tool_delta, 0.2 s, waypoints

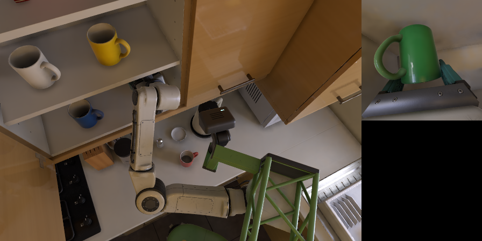R -134 723 522, -47 53 71, -83 0 -55, 82. Camera 1342, 2 90 43, 100 -3 0

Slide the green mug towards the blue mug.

R509540484500500500491
